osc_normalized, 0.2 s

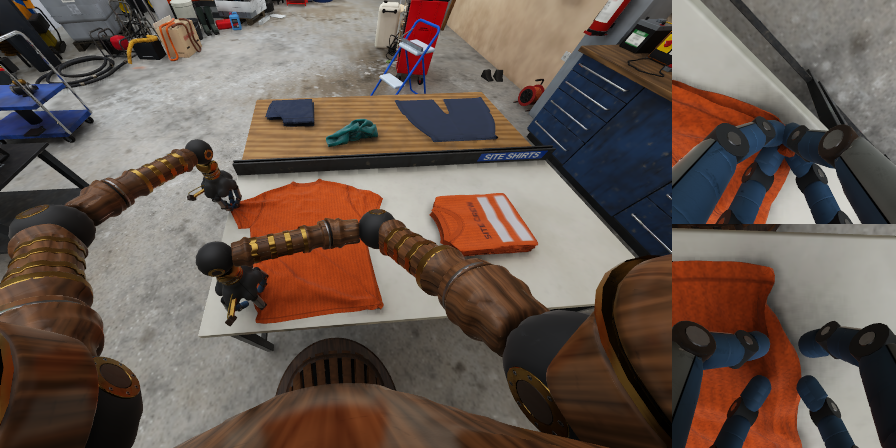R 366 258 40, -1 -1 -100, 69 72 -1, 41, tips 0 -31 179, 31 0 179, 0 30 179, -30 0 179. L 781 403 37, 0 0 -100, -1 100 0, 2, tips 0 9 180, 11 1 180, -1 -13 180, -15 -1 180. Base. Head -5 55. Camera 109 -2 804, 57 -5 -82, -9 -100 0

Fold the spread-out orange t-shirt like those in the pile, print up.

[0.006, 0.012, -0.087, 0.000, 0.000, 0.000, 0.58, 0.000, 0.000, 0.000, 0.000, 0.000, 0.000, 0.000, 0.000, 0.000, 0.000, 0.000, 0.000, 0.000, 0.000, 0.000, 0.000, 0.000, 0.000, 1.00, 0.000, 0.000, 0.000, 0.000, 0.000, 0.000, 0.000, 0.000, 0.000, 0.000, 0.000, 0.000, 0.000, 0.000, 0.000, 0.000, 0.000]
